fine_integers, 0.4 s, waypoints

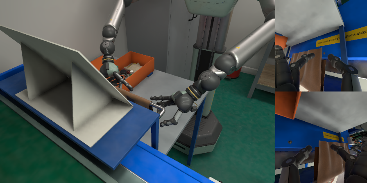R 805 -171 170, 58 50 -64, -65 76 0, 51, tips 0 -35 145, 23 102 129, 0 34 147, -23 102 130. L 813 116 164, 59 -50 -64, 65 76 -1, 36, tips 0 28 145, 23 -102 130, 0 -26 147, -23 -103 129. Base. Camera 1274 372 711, -62 -49 -61, -59 80 -5
80504,-17068,16997,-7894,21524,3767,5108,0,-3491,14537,2303,10238,12873,0,3387,14665,-2303,10176,13001,81310,11634,16367,7864,21479,-3784,3575,0,2757,14507,2303,-10154,13021,0,-2588,14695,-2303,-10281,12904,0,0,0

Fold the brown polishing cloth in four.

81513,-16594,16091,-7687,21558,3647,3535,0,-2614,14542,2303,10227,12886,0,2597,14669,-2303,10284,12915,82371,11150,15387,7739,21502,-3702,3434,0,2657,14507,2303,-10241,12965,0,-2450,14698,-2303,-10282,12920,-2,-5,-3
